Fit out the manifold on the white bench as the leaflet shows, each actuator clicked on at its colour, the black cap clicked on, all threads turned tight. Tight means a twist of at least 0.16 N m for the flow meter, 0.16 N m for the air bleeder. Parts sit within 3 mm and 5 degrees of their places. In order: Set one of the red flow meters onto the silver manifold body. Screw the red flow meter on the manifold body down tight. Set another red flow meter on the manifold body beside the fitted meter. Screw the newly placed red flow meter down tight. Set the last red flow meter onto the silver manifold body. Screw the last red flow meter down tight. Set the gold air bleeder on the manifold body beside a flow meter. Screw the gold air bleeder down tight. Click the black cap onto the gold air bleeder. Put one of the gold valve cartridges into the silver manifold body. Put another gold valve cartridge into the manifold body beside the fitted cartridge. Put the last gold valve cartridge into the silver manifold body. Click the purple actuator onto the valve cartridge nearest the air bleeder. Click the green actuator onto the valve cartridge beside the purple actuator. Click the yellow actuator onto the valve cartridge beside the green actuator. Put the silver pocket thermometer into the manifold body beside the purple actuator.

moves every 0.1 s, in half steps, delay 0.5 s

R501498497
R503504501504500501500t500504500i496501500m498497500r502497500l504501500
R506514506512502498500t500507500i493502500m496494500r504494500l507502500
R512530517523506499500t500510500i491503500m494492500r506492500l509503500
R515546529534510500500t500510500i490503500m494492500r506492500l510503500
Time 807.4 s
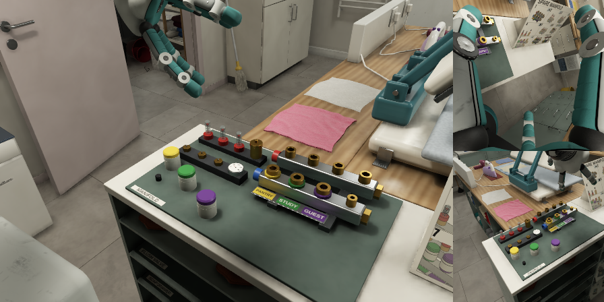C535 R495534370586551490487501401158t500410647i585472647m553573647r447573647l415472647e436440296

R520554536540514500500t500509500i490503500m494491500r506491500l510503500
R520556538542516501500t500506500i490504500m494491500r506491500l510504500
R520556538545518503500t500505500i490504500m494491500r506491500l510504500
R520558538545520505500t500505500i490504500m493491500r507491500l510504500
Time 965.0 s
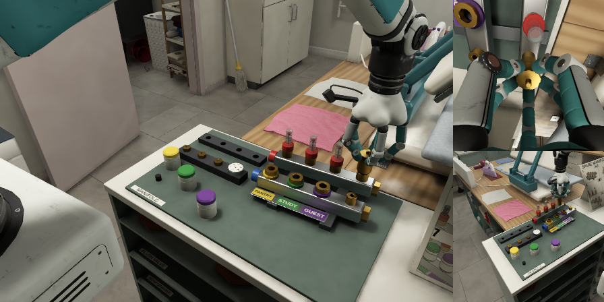C535 R571604395499600500600501497027t500479645i520493645m512517645r488517645l480493645e500490343

R497496499500608500500
R497496499500608500500
R497496499500610500500
R499496498500610500500
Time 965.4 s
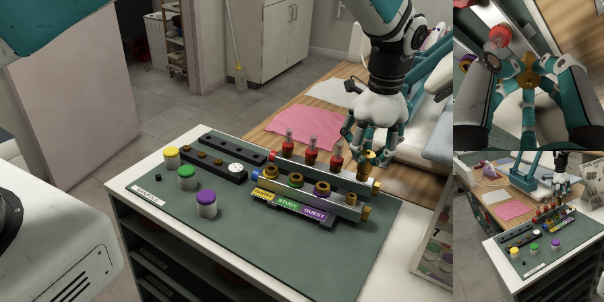C535 R571604395500600500575500433027t500479645i520494645m512517645r488517645l480493645e499490343

R499496498500608500500
R497496499500588500500t500510495i485505492m491488492r508487492l514505492
R497494499500546500500t500501500i498501500m499499500r501499500l502501500
Rt500499500i501500500m500501500r500501500l499500500
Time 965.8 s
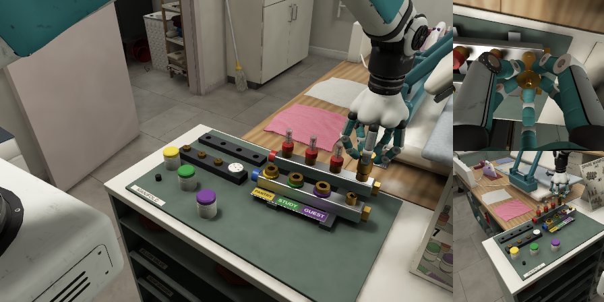C535 R571604395500600500504500400027t500479645i520494645m512517645r488517645l480493645e499490343

hold
R497496499500500500500t500499499i500500499m500500499r500500499l500500499
Ri500500499m500500499r499500499l500500499
Rt500496499i503499499m502502499r498502499l497499499
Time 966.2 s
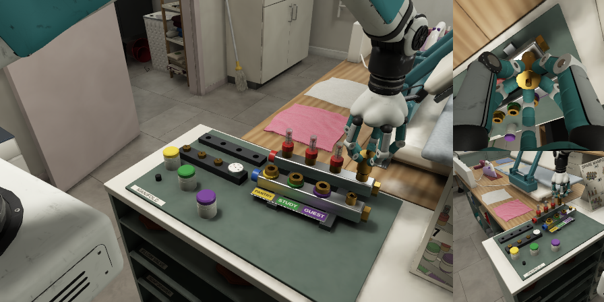C535 R571604395500600500440500420027t500478645i520493646m513517645r487518645l479493645e499490343

Rt500497500m502503500r497503500l496498500
R499498498500468500500m502502500r498502500l497499500
R499498498500426500500t500498501i503499501m501502501r499502501l498499501
R499498498500402500500t500498501i503499501m501502501r499502501l498499501
R497498499500396500500t500498501m501502501l498499501
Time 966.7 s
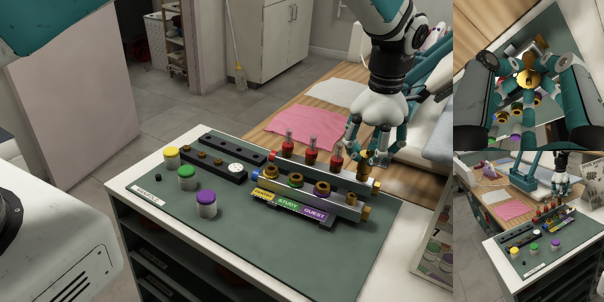C535 R571604395500600500438500421033t500476645i523493646m514520645r486520645l477493645e499490343

R497498499500396500500t500498501m501502501r499502501
R497498499502396499500r499501501l498500501
R499498498502394499500i501500501
R499498498500394500500m501501500
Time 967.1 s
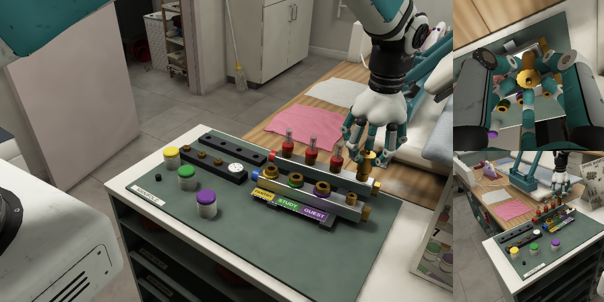C535 R571604395500600500469500405039t500473645i526492646m516522645r484522645l474492645e499490343

R499498498500394500500
R497498499500396500500
R499498498500396500500
R497498499500394500500
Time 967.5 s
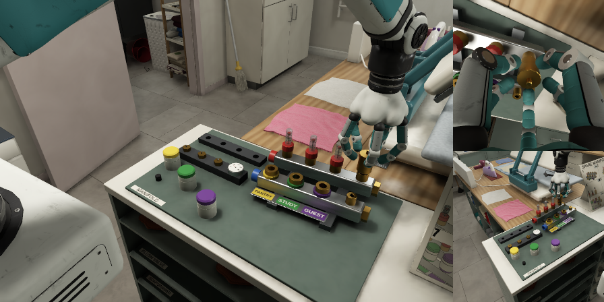C535 R571604395500600500553500415043t500471647i528491646m517524646r483524647l472491646e499490343

R497498499500394500500
R499498498500396500500
R499498498500396500500
R499498498500394500500
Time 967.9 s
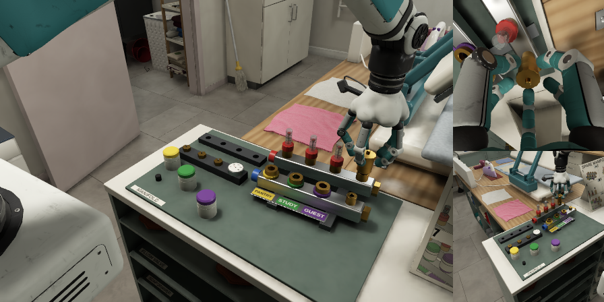C535 R571604395500600500594500467044t500471647i529491647m518525646r483524647l472491647e499490343

R497498499500394500500
R497498497500394500500i501499500
R497498499500394500500
R499498498500396500500
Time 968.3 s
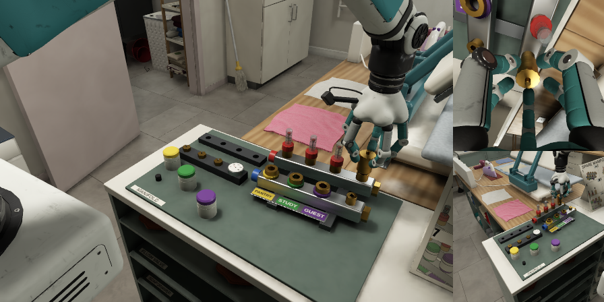C535 R571604395500600500591500543044t500471647i528491647m518525646r483524647l472491647e499490343

R497498499500396500500
R499498498500394500500
R499498498500394500500
R497498499500396500500
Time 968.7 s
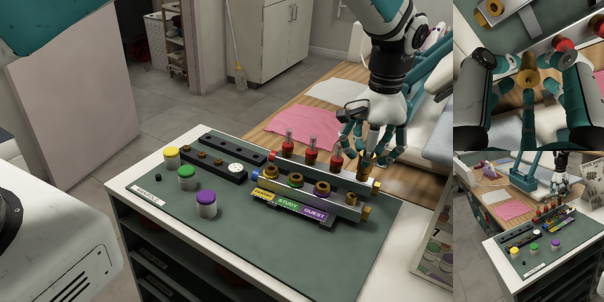C535 R571604395500600500525500597044t500471647i528491647m518525646r483524647l472491647e499490343

R497498499502396499500
R497498499502394499500t500503500i496501500m499498500r502497500l504501500
R499498498499394498500t500505500i495501500m498496500r503496500l505501500
R499496498499394498500t500505500i495501500r503496500l505501500
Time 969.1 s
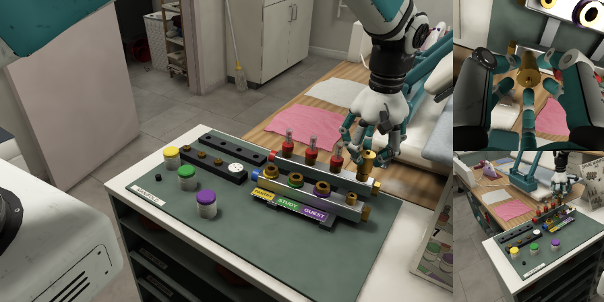C535 R571604395499600500450500586043t500471647i529491647m517524646r483524647l472491647e500490343

R497498499500396500500t500505500i494502500m497496500r503496500l505502500
R497498499500412500500t500504500m497497500r502496500l504501500
R497500499500450500500t500501500i499500500m499499500r500499500l501500500
Rt500505497i492502496m496495497r505494496l508502496
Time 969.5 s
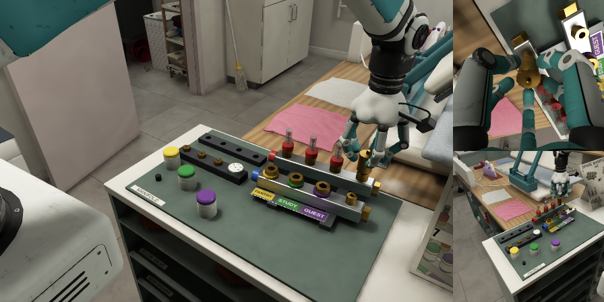C535 R571604395500600500403500526039t500473647i526492647m517523646r484522647l474492647e499490343

Rt500510495i484504491m492488493r510488492l514505492
R499500498500518500500t500512494i482505490m491487492r511487491l516506491
R499498498500558500500t500508496i486503493m494491495r508491494l511504494
R499498498500592500500t500508496r508490494
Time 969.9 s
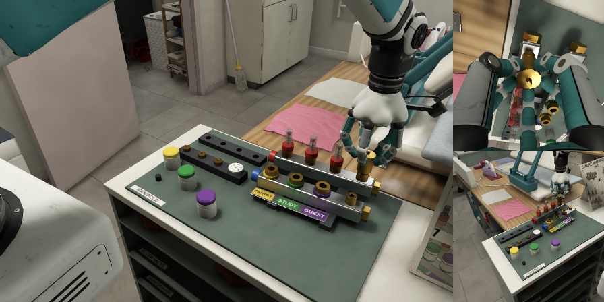C535 R571604395500600500405500469031t500477647i523493647m514520647r486519647l478493647e499490343

R497498499502606499500i486504493m493490494l512503494
R497498499502608499500t500511494i482505490m491487492r510487491l515504492
R497498499500608500500t500513494i480506489m490486491r511485490l517504491
R497498499500608500500t500513493l517505490
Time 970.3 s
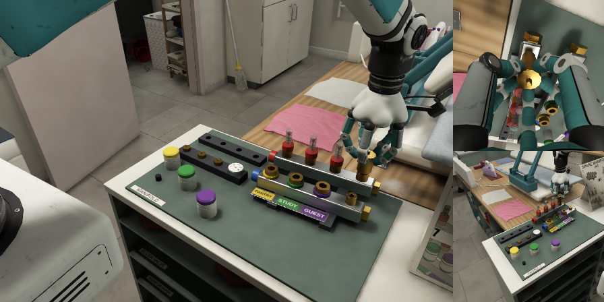C535 R571604395500600500401500484028t500479646i521493646m513518645r488518646l480494645e499490343

R497498499500610500500
R497498499500610500500
R497498499500608500500
R497498499500608500500
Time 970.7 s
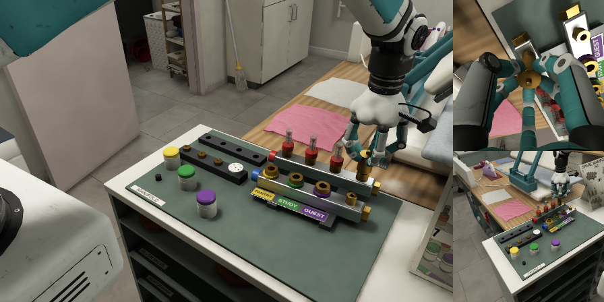C535 R571604395500600500419500559027t500479646i521493646m513518645r488517646l480494645e499490343

R497498499500608500500i480507488l517504490
R497498499502608499500
R497498499502608499500
R498498501500608500500m490486490l518504490
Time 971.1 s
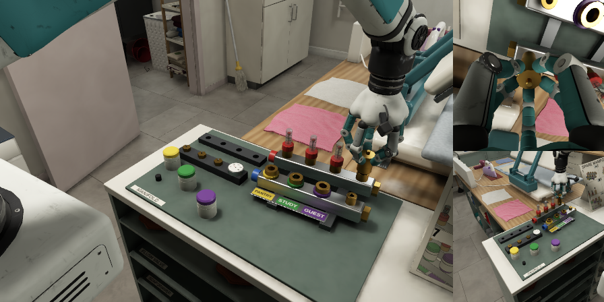C535 R571604395500600500477500597027t500479646i521493646m513518645r488517645l480494645e499490343

R498498501500608500500t500513493m490485490
R498496501500608500500
R498496501502610499500t500514493i479506488r512485490
R498498501502610499500
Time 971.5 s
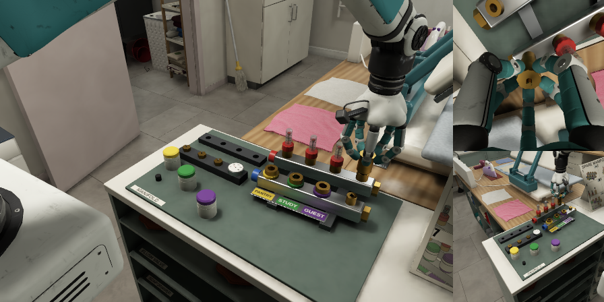C535 R571604395500600500561500579027t500479646i521493646m513518645r488517645l480493645e499490343

R498496501500608500500
R500496500500608500500
R500498500499608498500
R500496500499608498500
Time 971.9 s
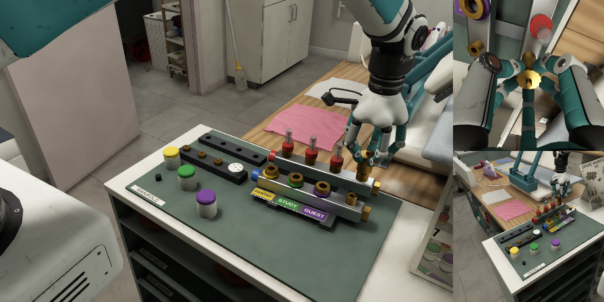C535 R571604395500600500598500521027t500479646i521493646m513518645r487517645l480493645e499490343

R500496500502608499500
R500498500502608499500
R500496500500608500500t500513493i480507489m491485491l517503491
R500496500499608498500
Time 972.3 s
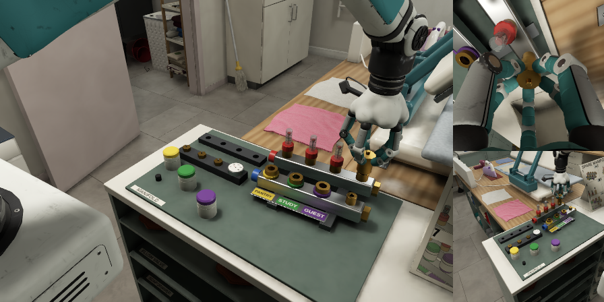C535 R571604395500600500577500436027t500479646i521493646m513518645r487517646l480493645e500490343

R499498498499610498500
R499496498500608500500t500512494i482505490m492487492r511487491l516503492
R499496498500576500500t500505498i491503496m496494497r505494497l507501497
R499496498500534500500t500499500i499500500m499500500r499500500l499500500
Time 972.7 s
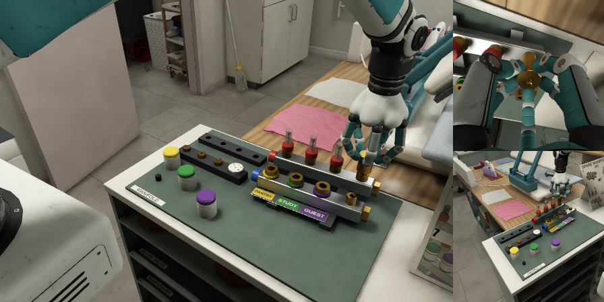C535 R571604395499600500508500400027t500479646i521493646m513518645r488517646l480493645e500491343

R499494498i501500500m500501500
R499496498r499500500
Rt500500499i501500499m500500499r500500499l500500499
Rt500498499i501500499m501501499r499501499l499499499
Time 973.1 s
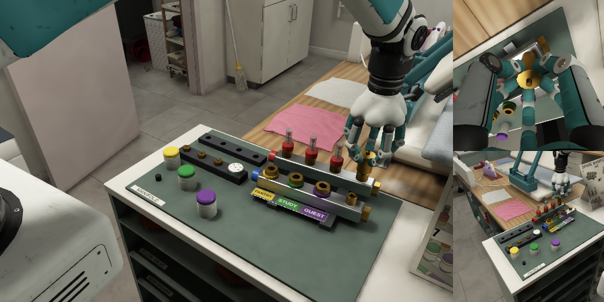C535 R571605395499600500444500417027t500479646i521493646m513518645r488517646l480493645e500490343

Rt500494500i505498500m503504500r497505500l495498500
Rm504505500r496506500l494497500
Rm503504501r497504501l495498501
R497498499500484500500t500498501l497499501
R497498499500444500500m500500501
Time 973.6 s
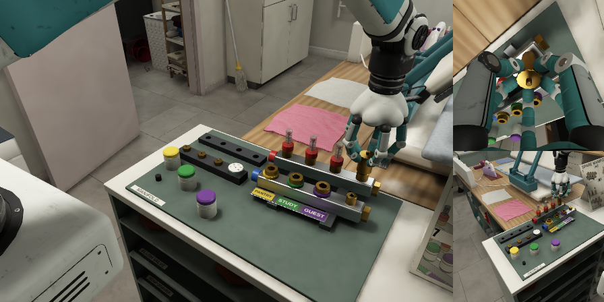C535 R571604395499600500438500422032t500477646i523493646m514520645r486519646l478493646e500490343

R497498499500410500500i501500500m500500501
R499498498502396499500
R497498497502394499500
R497498497500394500500
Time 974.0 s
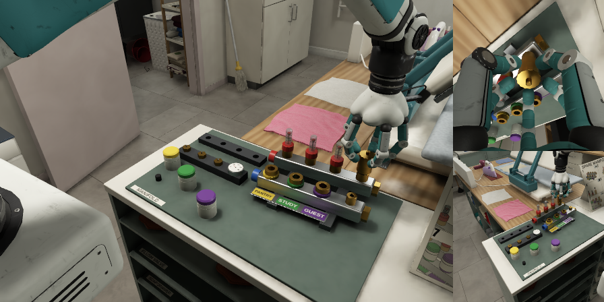C535 R571604395500600500439500421043t500471646i528491646m517524646r482524646l473491646e500490343

R497498499500396500500
R499500498500396500500
R499498498500394500500
R499498498500394500500
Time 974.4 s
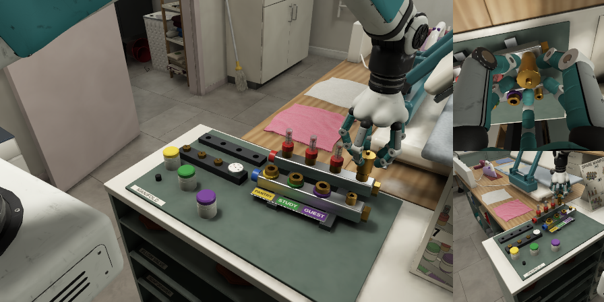C535 R571604395500600500499500400044t500470647i528491646m517524647r482524647l473490646e499490343

R497498499500396500500
R497498499500396500500
R497498499500394500500
R499498498500394500500
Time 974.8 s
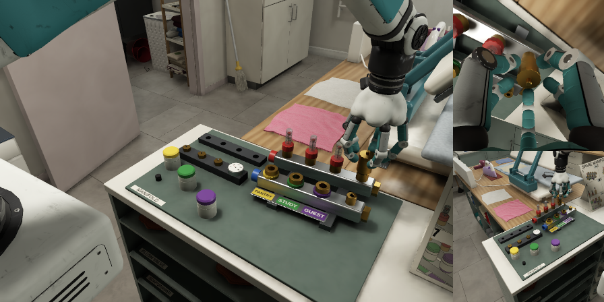C535 R571604395500600500569500428044t500470647i529491646m517524647r482524647l472491646e499490343

R499498498500394500500
R499498498500396500500
R497498499500396500500
R497498499500394500500
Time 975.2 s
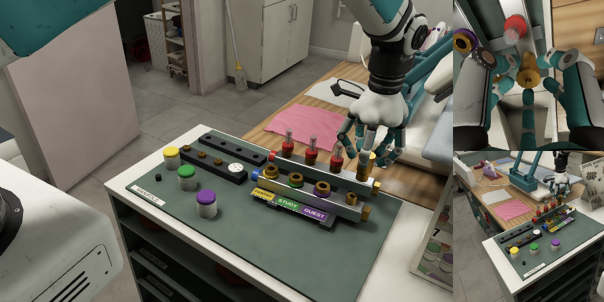C535 R571604395500600500600500497044t500470647i529491646m517524647r482524647l472491646e499490343

R497498499500394500500
R497498499500394500500
R497498499500394500500
R499498498500396500500
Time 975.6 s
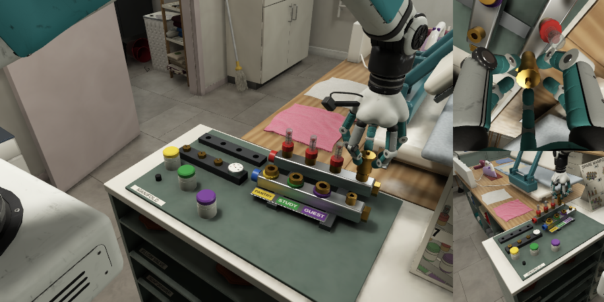C535 R571604395500600500573500568044t500470647i528492646m517524647r482524647l472491646e499490343

R499498498500396500500
R497498499500394500500
R497498499500394500500m502500500
R497496499500394500500t500502500i499500500m499498500r502498500l502501500
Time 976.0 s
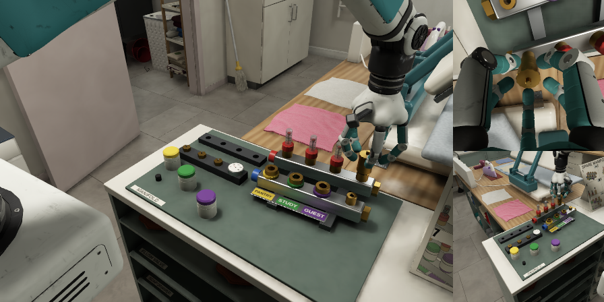C535 R571604395500600500503500600044t500470647i528491646m517524647r482524647l472491646e499490343

R499498498500396500500t500505500i496501500m497496500r503496500l504502500
R499498498502396499500t500505500r503496500
R499498498502394499500t500505500i496501500m497496500r503496500l505502500
R497498499500398500500t500504500i496501500m497496500r503496500l505501500
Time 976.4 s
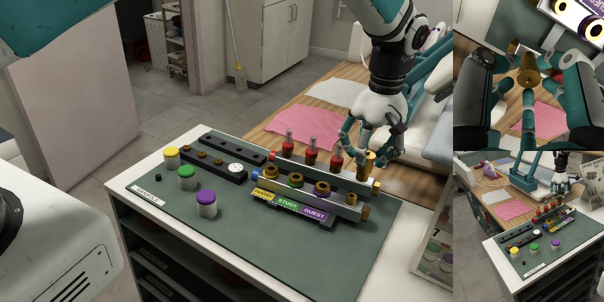C535 R571604395500600500432500574044t500470647i528491646m517524647r482524647l472491646e499490343

R497498499500434500500t500503500i496501500m498497500l504501500
R499498498500474500500t500504498i495502498m497495497r504495497l505502497
R499500498t500510494i488504493m492488492r508489492l512504493
R499500498499506498500t500512493i485504491m491485490r510487490l515505491
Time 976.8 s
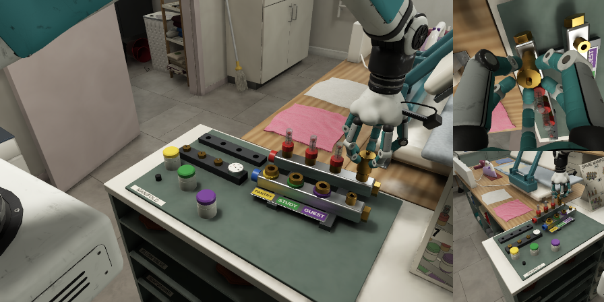C535 R571604395500600500400500505035t500475647i525492646m515521647r485521647l475492647e499490343

R499498498501542497500t500511495i487504493m492487492r509488492l513505493
R499498498502582499500t500513493i483505491m489483489r512484490l517506490
R499498498500604500500t500516491i480507488m486481486r513482487l521507487
R499498498500608500500m486482487l520506488
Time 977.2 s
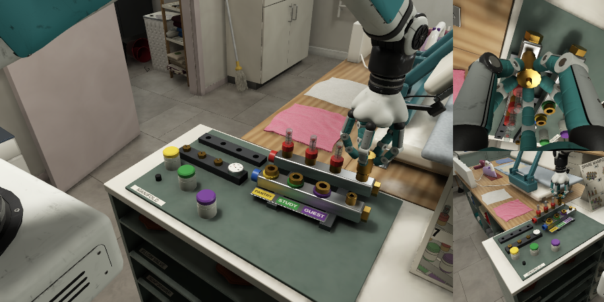C535 R571604395499600500406499466030t500477647i523493647m513519647r486518647l479493647e500490343

R497496499500608500500t500515492i481507489r513482488
R497496499500608500500
R497496499500608500500
R497496499500608500500
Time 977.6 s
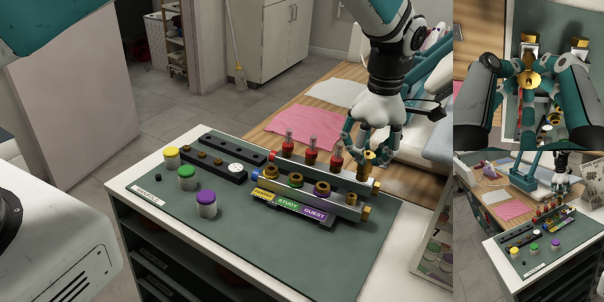C535 R571605395500600500400500495028t500479646i521493645m513518646r487517645l480494645e499490343

R497496499500608500500
R497496499500608500500
R497496499502608499500
R497496499502608499500
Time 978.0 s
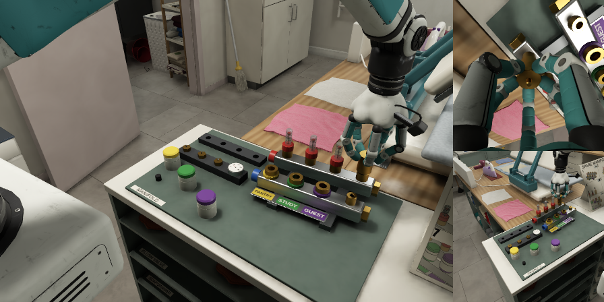C535 R571605395500600500427500568027t500479646i521493645m513517646r488517645l480494645e499490343

R497496499500610500500
R497498499500610500500
R498498501500608500500
R498496501500608500500i482508489m485483487r512483488l519506489
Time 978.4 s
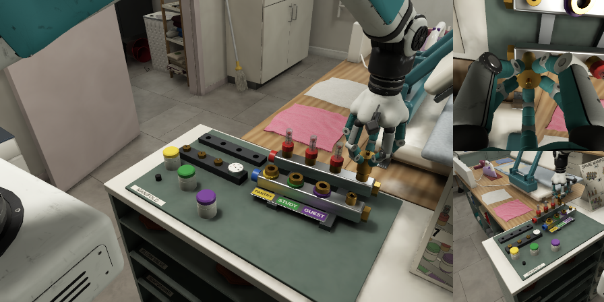C535 R571605395500600500498500600027t500479646i521493645m513517646r488517645l480494645e500490343

R498496501500608500500
R498496501500608500500
R498496501500608500500
R498496501502608499500
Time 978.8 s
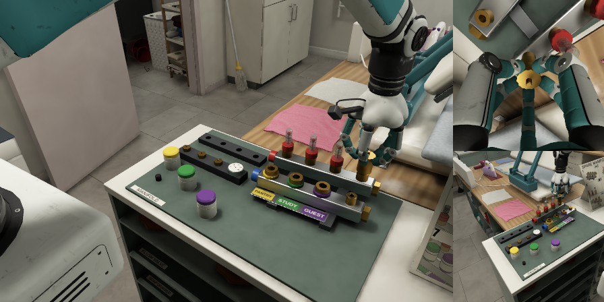C535 R571605395500600500577500564027t500479646i521493645m513517646r488517645l480494645e500490343

R500496500502608499500
R500496500500608500500
R500496500500610500500
R500496500499610498500
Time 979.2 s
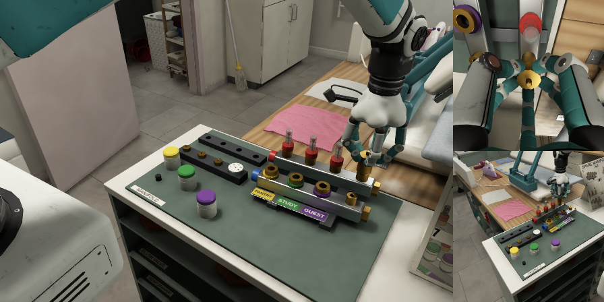C535 R571605395500600500599500489027t500479646i521493645m512518645r487517646l480493645e500491343

R499496498499608498500
R499496498502608499500
R499496498502608499500
R499496498500608500500
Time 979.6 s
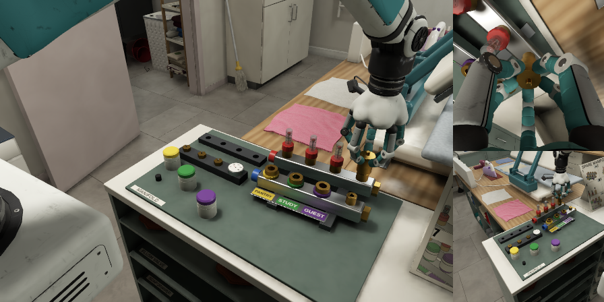C535 R571605395499600500562500421027t500479645i521494645m512518645r487517646l480493645e500491343

R499496498500592500500t500509495i489504494m491489493r509490493l512504494
R499496498500552500500t500502499i498501499m498498499r502498499l502501499
R499494498t500499500i501500500m500501500r499500500l499500500
Rr499500500
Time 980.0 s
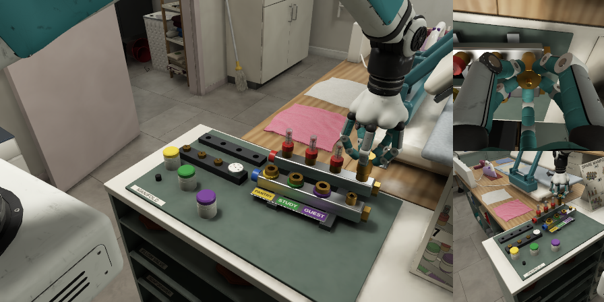C535 R571605395500600500486500401027t500479646i521494645m512518646r487517646l480493645e500490343

Rt500499500i501500500m500500499
Rm500500499r500500499l500500499
Rt500496499i504499499m502503499r498503499l497499499
R497498499t500495500i505498500m504504500r497505499l495498500
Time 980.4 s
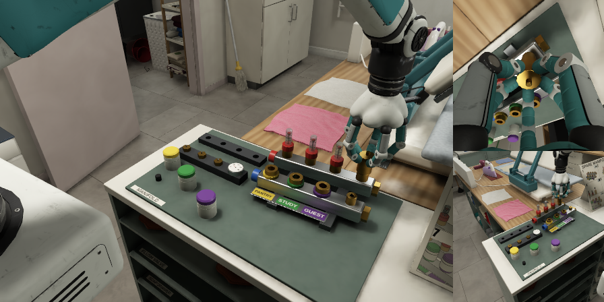C535 R571605395499600500438500421029t500478646i521493645m513519646r486518646l479493646e500490343

R497498499500472500500t500495501i505498501m504504501r497505500l494498501
R497498499500430500500r498503501l496498501
R497498499500404500500t500498501l498499501
R497498499500396500500
R497500497500394500500t500499500i501500501
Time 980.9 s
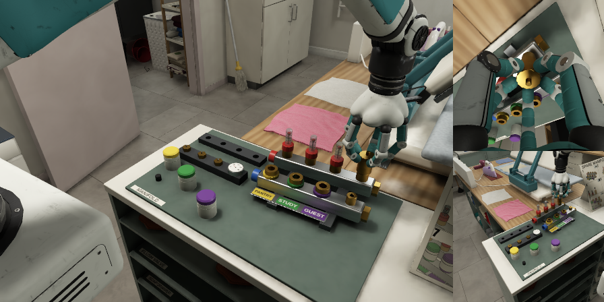C535 R571604395500600500438500421035t500475645i524493645m514521645r484520646l476493645e500490343

R497498499500394500500
R499498498500394500500
R499498498502394499500
R499498498502394499500
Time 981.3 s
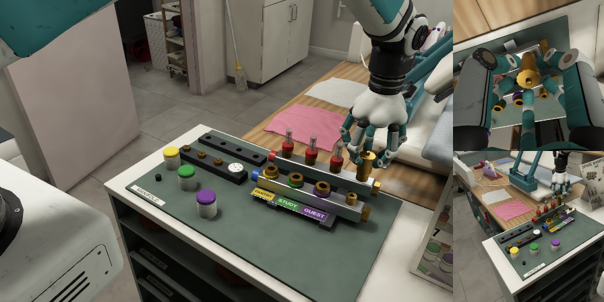C535 R571604395500600500486500401043t500471647i528491646m517524646r482524646l474490646e500490343

R497498499500394500500
R497498499500394500500
R497498499500396500500
R499498498500396500500t500502500i498500500m499499500r501499500l501501500
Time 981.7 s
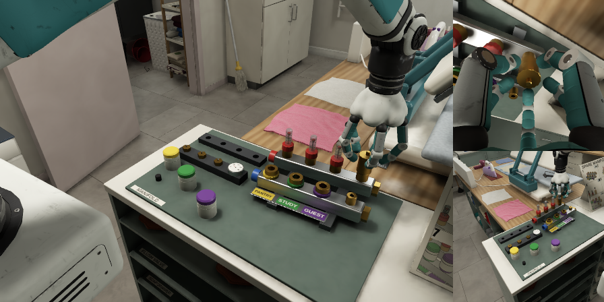C535 R571604395500600500560500420044t500470647i529491647m517524646r482524646l472491646e499490343

R499498498500394500500t500505500i495501500m498496500r503496500l504502500
R499498498500394500500t500505500i495501500r505494500
R497498499500394500500t500505500i495502500m497496500r503497500l505501500
R497498499500398500500t500505500i495502500m497496500r503496500l505501500
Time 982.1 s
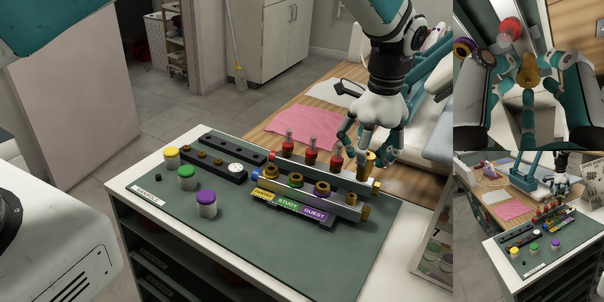C535 R571604395500600500599500485044t500470647i529491647m517524646r482524646l472491646e499490343

R497498499500430500500i495502500r502497500l505501500
R499498498499470498500t500503499i496501499m498498499r502497499l503501499
R499500498t500510494i486504492m492489493r509488492l514506492
R499500498500502500500t500513493i483505490m490486491r511485490l517507490
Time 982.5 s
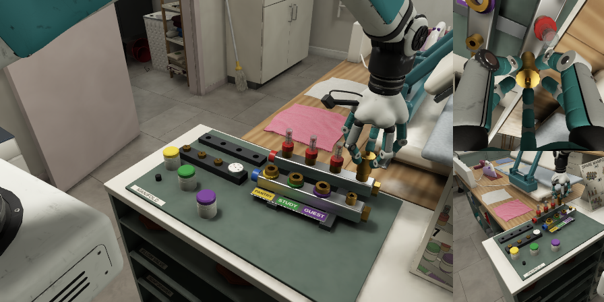C535 R571604395500600500581500559035t500475647i525492647m516521646r485520647l475492647e500490343

R499500498500536500500t500511494i485504491m492489492r509488491l515506491
R499498498500576500500t500511494i485504491m491488492r510487491l515506491
R499498498500600500500t500512493i483506490m489488491r510485490l517506490
R499498498502606499500t500515492i479507488m487484489r511481488l521507488
